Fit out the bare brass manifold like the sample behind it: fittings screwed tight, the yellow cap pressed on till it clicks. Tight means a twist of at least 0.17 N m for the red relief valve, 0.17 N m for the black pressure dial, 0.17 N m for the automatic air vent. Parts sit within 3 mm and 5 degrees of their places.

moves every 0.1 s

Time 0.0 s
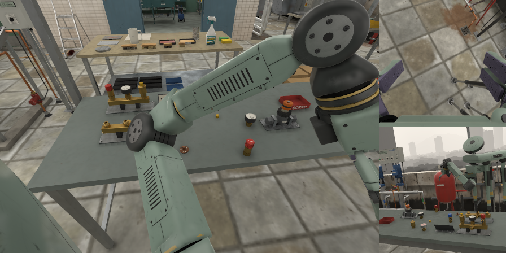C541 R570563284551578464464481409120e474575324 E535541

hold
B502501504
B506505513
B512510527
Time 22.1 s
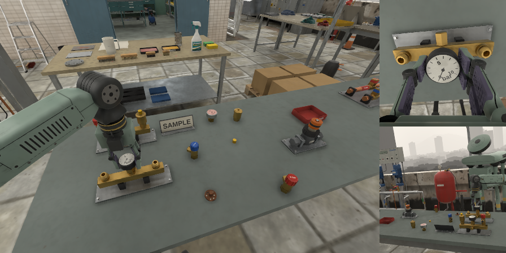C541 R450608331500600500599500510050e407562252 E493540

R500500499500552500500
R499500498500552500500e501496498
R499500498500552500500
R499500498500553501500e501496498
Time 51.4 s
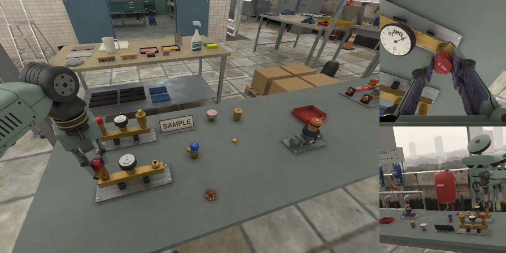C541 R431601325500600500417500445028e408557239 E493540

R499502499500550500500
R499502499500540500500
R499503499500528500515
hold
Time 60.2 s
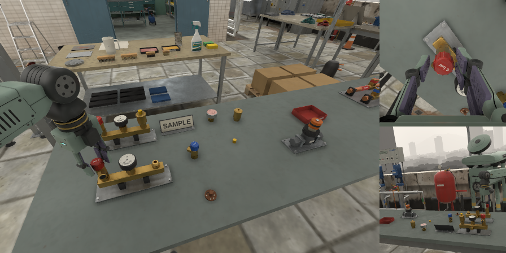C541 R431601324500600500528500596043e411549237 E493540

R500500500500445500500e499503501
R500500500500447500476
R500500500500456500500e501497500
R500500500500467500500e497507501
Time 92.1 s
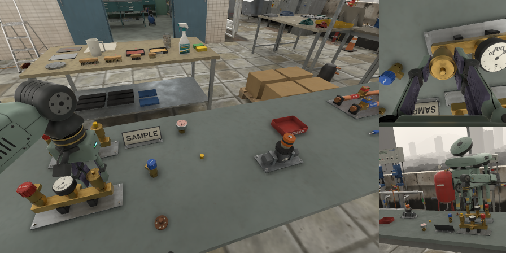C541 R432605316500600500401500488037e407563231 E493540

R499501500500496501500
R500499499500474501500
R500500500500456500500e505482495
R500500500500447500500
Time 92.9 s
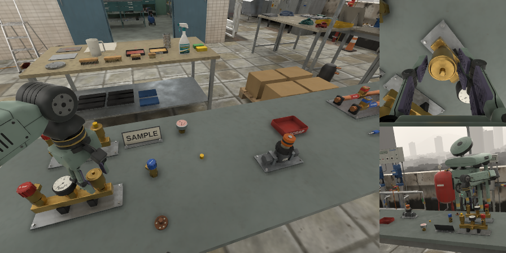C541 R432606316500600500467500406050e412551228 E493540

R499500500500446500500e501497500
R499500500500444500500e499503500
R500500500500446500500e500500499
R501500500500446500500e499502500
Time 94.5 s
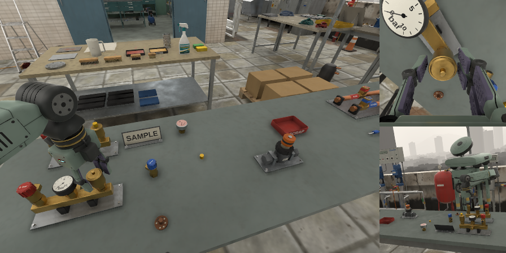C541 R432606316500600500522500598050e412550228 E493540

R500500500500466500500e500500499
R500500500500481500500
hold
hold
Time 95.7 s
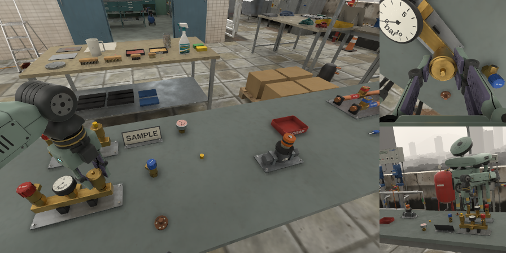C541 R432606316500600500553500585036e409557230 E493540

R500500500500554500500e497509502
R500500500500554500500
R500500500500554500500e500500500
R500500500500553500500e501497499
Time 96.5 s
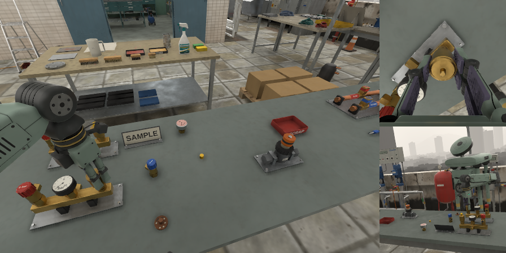C541 R432606317500600500583500444036e408561230 E493540

R499500500500554501500e500500500
R499500500500554501500e500499499
R499500500500553501500e500499499
R499500500500553501500e499502499
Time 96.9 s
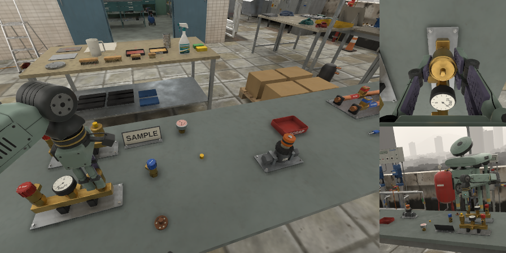C541 R432606316500600500527500404036e408561231 E493540

R498500500500554501500e501497499
R498500500500554500500e500500499
R498500500500553500500e501496498
R498500500501554501500e500501499
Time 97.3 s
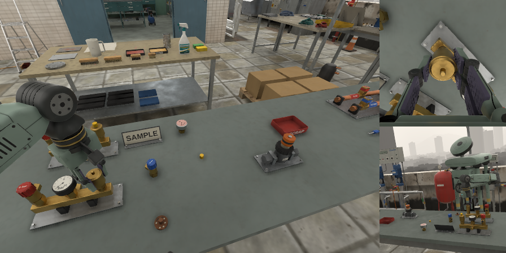C541 R432606316501600499441500419036e408560231 E493540

R499500500501554501500e500501499
R499500501500552500500e500499499
R499500501500542500500
R499500501500528500514
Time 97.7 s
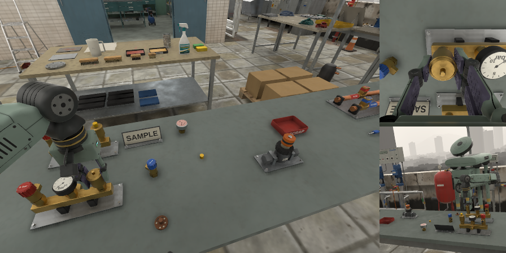C541 R432606316500600500402500480036e408561231 E493540

hold
R499500500501496500500
R500500500501474500500
R500500500500454500500e506480496
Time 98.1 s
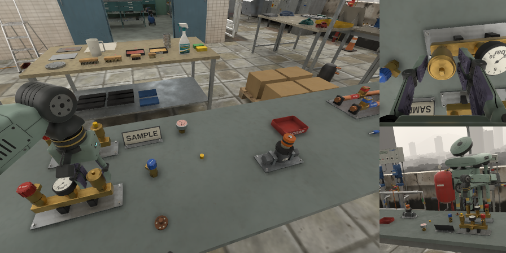C541 R431606317500600500403500474050e408561230 E493540

R500500500500447500500
R500500500500446500500
R500500500500445500500
R500500500500444500500e503492498
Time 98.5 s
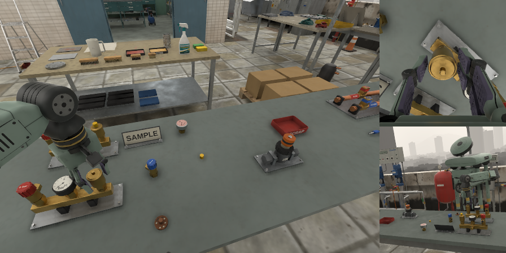C541 R431606317500600500452500412050e411552229 E493540

R500500500501445500500
R500500500501445500500e500501499
R500500499500445500500e500500499
R500500500500445499500e499503502
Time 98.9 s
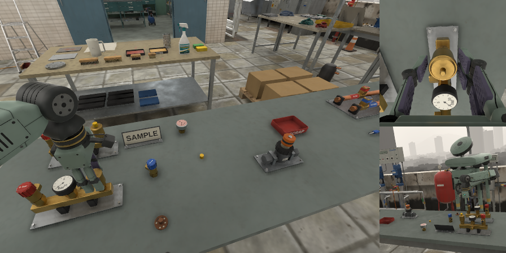C541 R432606317500600500522500403050e412551228 E493540

R500500500500446500500e501497500
R500500500500446500500e499502500
R500500500500445500500e500499499
R500500500500444500500e499503500
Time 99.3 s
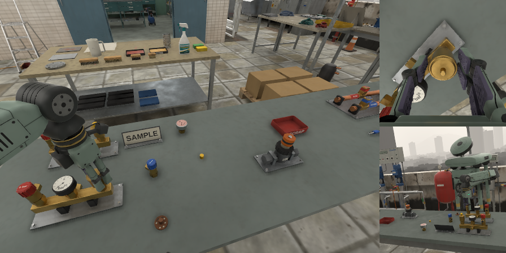C541 R432607317500600500592500460050e412551229 E493540

R500500500500446500500e501498499
R500500500500445500500e499502500
R499500500500446500500e500499499
R500500500500446500500e499502500
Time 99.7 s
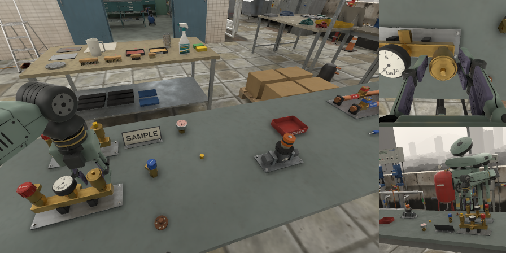C541 R431607317500600500592500539050e412551228 E493540

R500500500500445500500e501497499
R500500500500446500500e500501500
R500500500500446500500e501498499
R500500500500447500479e499503500
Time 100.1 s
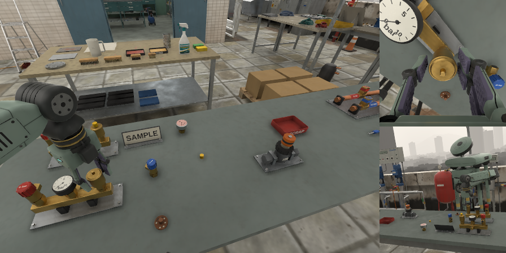C541 R431606317500600500534500594050e412550228 E493540

R500500500500455500500e499501500
R500500500500466500500
R500500500500481500500
hold
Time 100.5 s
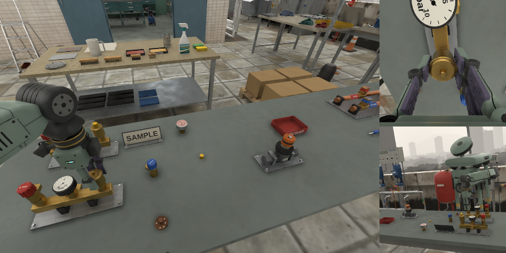C541 R431607316500600500485500599037e412549228 E493540

hold
hold
hold
R500500500500508500490
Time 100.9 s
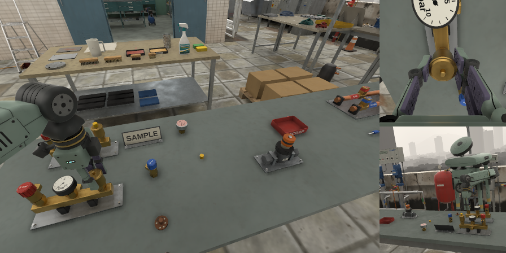C541 R431607316500600500483500599037e412549228 E493540

R500500500500519500500
R500500500500534500500
R500500500500547500500
R500500500500553500500
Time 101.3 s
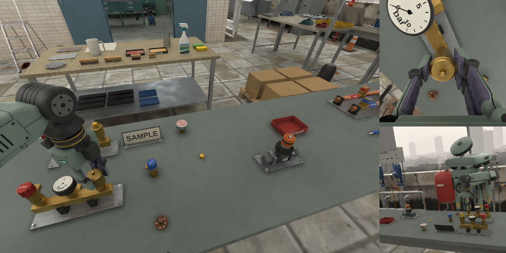C541 R431607316500600500530500595036e410555229 E493540

R500500500500554500500e492525505
R500500500500554500500e496513503
R500500499500553500500e500501500
R500500499500555500500e499504500
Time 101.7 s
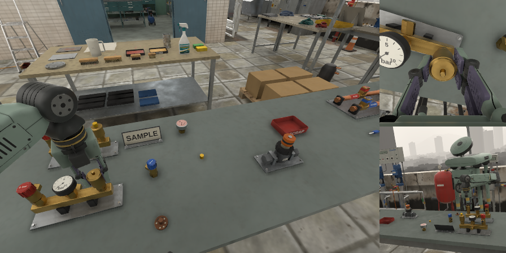C541 R431607317500600500590500544036e408560230 E493540

R500500499500555500500e500500499
R499500499500554500500
R499500499500554500500e501497499
R499500499499554500500
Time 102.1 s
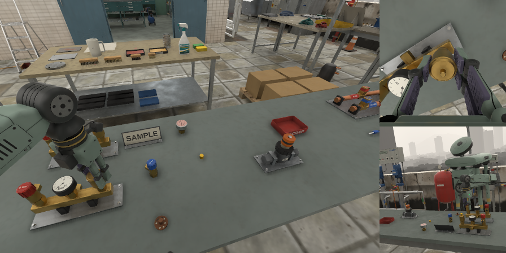C541 R432607317500600501594500465036e408561230 E493540

R498500499500555501500e501498499
R498500499500554501500e501497498
R498500499500553501500e500501500
R497500499500555501500e501498499
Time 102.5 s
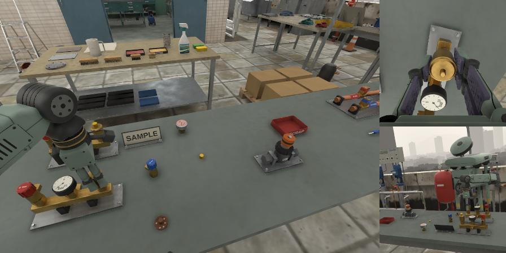C541 R432607317501600500538500408036e408562231 E493540

R497500499500555501500
R497500500500553501500e501496499
R497500500500554501500e501496500
R497500500501554501500e501497499
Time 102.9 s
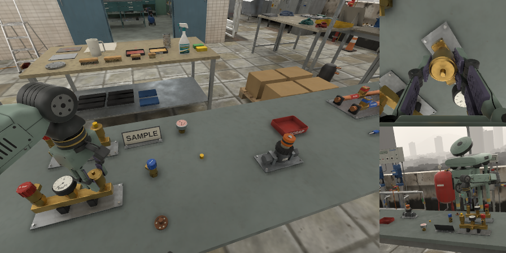C541 R432607316501600500460500409036e408561231 E493540

R497500501501555501500e500500498
R497500501501555501500e500502500
R497500501501553501500e501498499
R498500501501542500500
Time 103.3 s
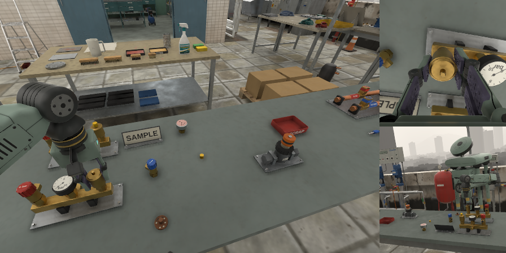C541 R432607316500600499406500467036e408561231 E493540

R498500502501527500514
R498500502501512500500
R499500501500496500500e501496498
R500500500500473500500e504486496
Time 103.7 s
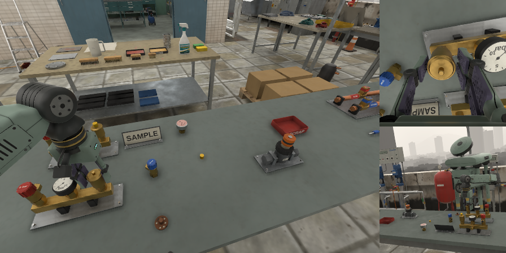C541 R431607316500600500401500489048e408562231 E493540

R500500499500455500500
R500500500500447500500
R500500500500446500500
R500500500500445500500
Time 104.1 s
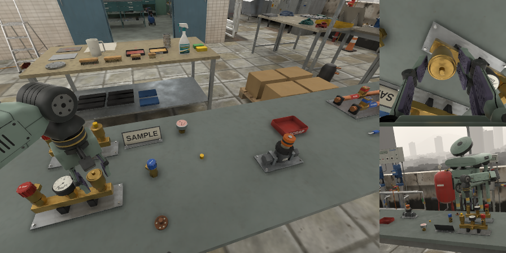C541 R431607316500600500435500424051e410554229 E493540

R500500500501445500500e504490497
R500500500501444500500e503494498
R500500500500444500500e500501500
R500500500500446500500e501498500
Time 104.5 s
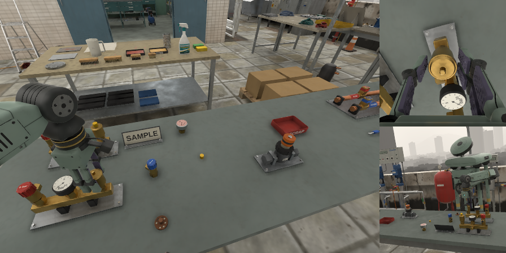C541 R431607316500600500512500401051e412550228 E493540

R500500500500445500500e499502500
R500500500500445500500e500499500
R500500501500445500500e498504500
R500500500500445500500
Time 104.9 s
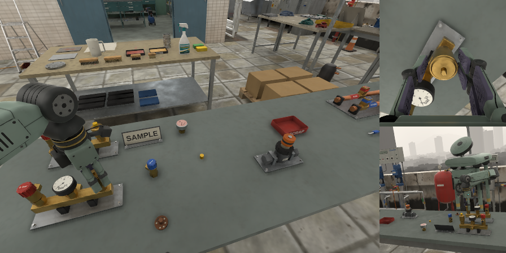C541 R431607316500600500581500441051e412551229 E493540

R500500500500445500500e500500499
R500500499500444500500e500500498
R500500500500446500500e498504500
R500500500500445500500e499502500
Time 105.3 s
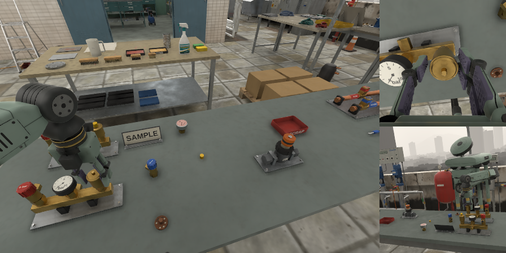C541 R431607316500600500598500519051e412550228 E493540

R500500501500445500500e498504499
R500500500500445500500e500500500
R500500500500444500500e500501500
R500500499500445500500e501499499
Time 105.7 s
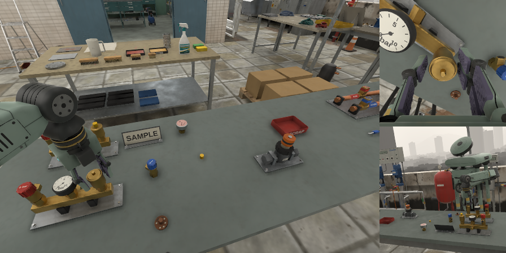C541 R431607316500600500552500585051e412551228 E493540

R500500500500447500479e499502500
R500500500500456500500
R500500500500466500500
R500500500500481500500e502495499
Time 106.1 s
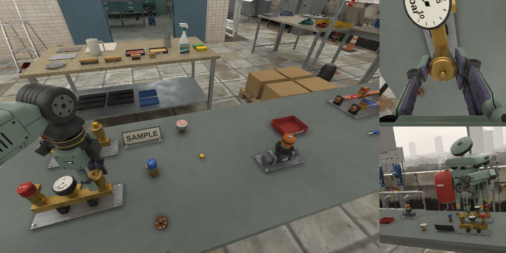C541 R431607316500600500488500599037e412549228 E493540

hold
hold
R500500501500508500500
R500500501500518500490
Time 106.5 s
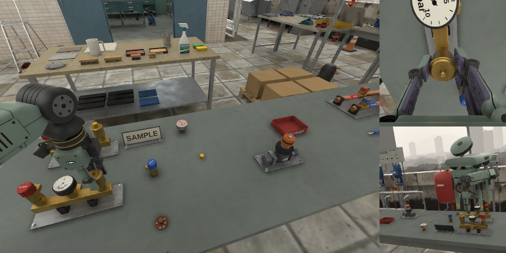C541 R431607316500600500487500599037e412550228 E493540

R500500500500533500500
R500500500500546500500
R500500500500552500500
R500500500500552500500
